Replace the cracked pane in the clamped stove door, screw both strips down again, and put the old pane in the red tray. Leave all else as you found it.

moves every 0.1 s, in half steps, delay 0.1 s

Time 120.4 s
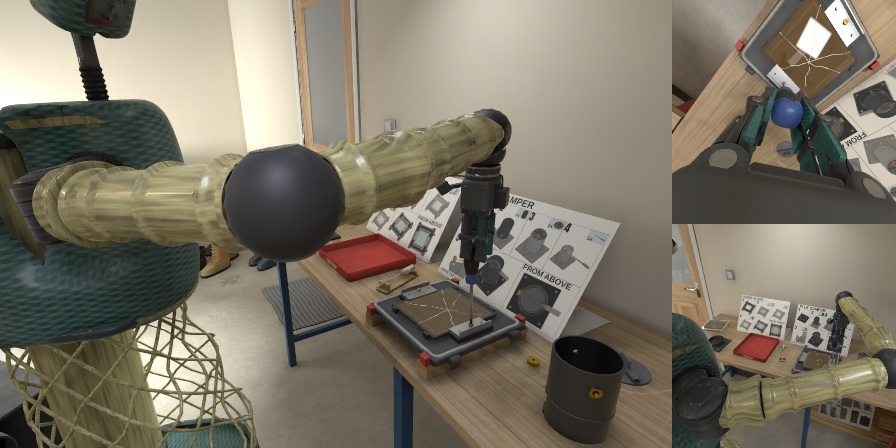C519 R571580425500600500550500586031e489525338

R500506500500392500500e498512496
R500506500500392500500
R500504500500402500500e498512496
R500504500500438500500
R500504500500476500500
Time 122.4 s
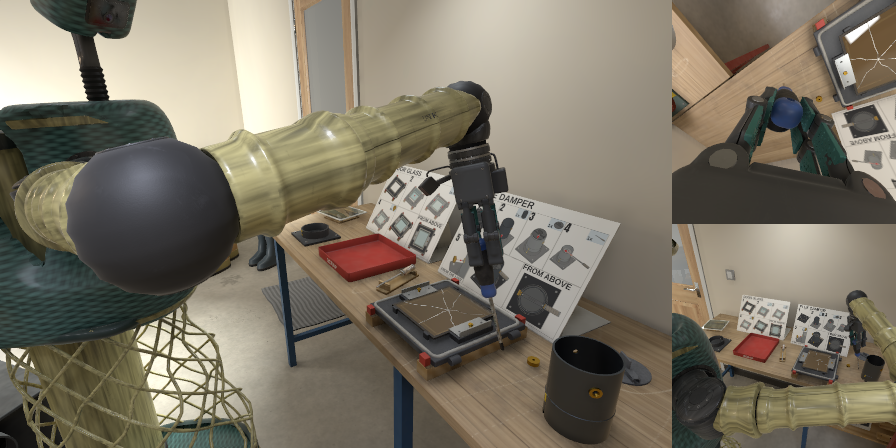C519 R562567389518597482544509589031e468521315

R541540410494540488500e487520484
R540546414494538488500e492524488
R539548416494536488500
R541552417494534488500
R539552419494532488500e497520495
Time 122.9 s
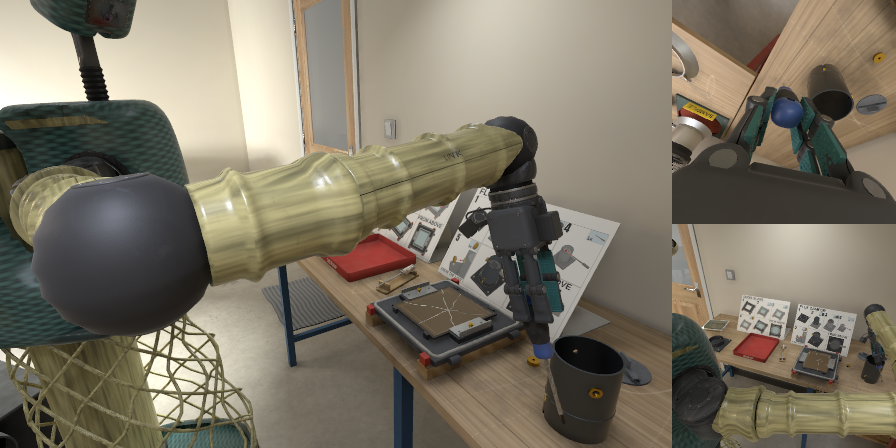C519 R572578364518594471575506566031e465526311

R536554424494530488500e498524496
R530554434495526491505e503524500
R520548459497516495500e506522502
R508544483498508496500
R501538498
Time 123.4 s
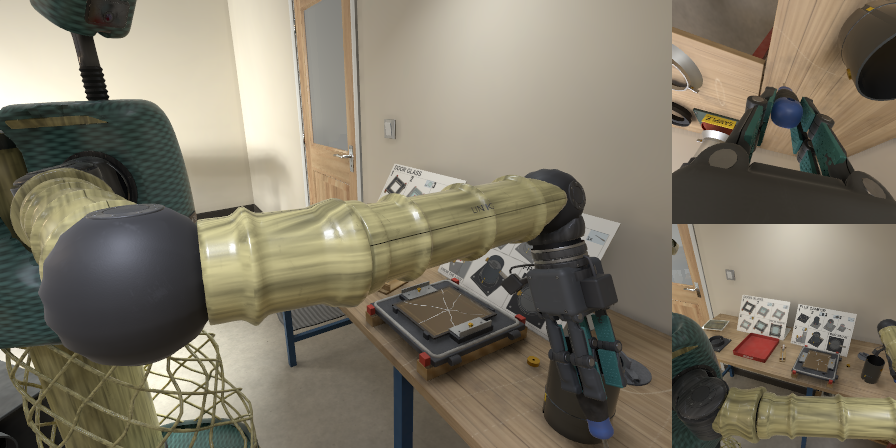C519 R580592345518591463589501545031e465532311

R498534506
R493532515503500503500
R487534526509500505500
R479542542517500508500e500520500
R473554553524500512500e503530500
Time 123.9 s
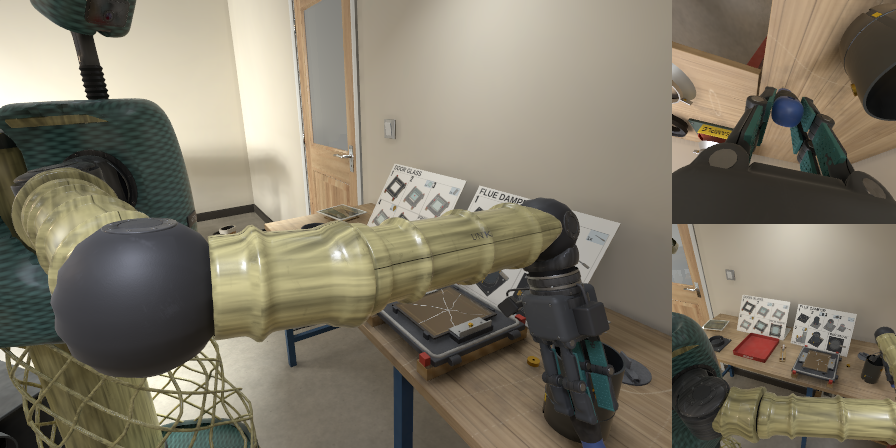C519 R580602348517592465590500544032e466534311

R473564553526500513500e503536503
R477570548526500513500
R477580541526500513500
R484574533524500512500
R487572526520500511500e502538504
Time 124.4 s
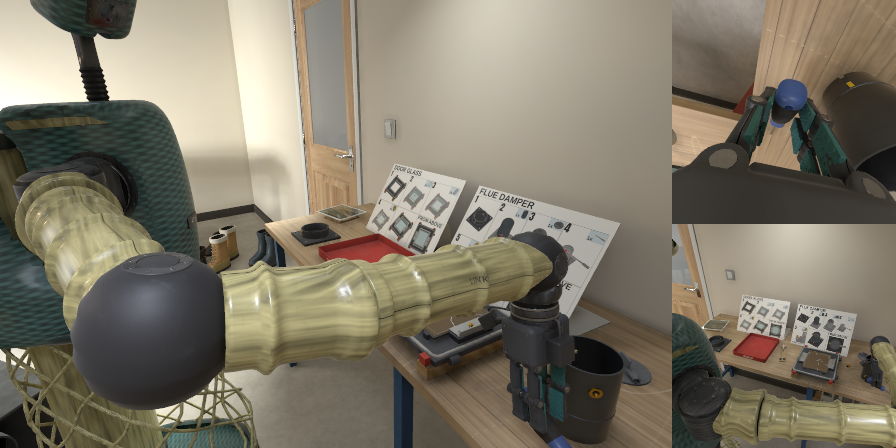C519 R573620361507599485590500543032e466542311

R492564519518500509500
R496548512513500506500
R498530506509500502500
R497512503504500501500
hold
